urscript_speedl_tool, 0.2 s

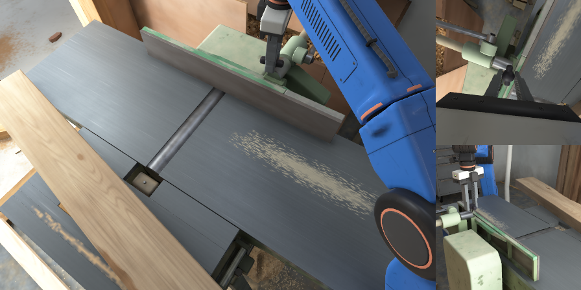R 106 536 538, 0 100 0, -35 0 -94, 34. Camera 1486, -5 87 49, 100 6 0

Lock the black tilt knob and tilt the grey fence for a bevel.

speedl(in_tool([0.000, 0.000, 0.000, 0.00, 0.00, -0.39]), a=5)
rq_move(255)
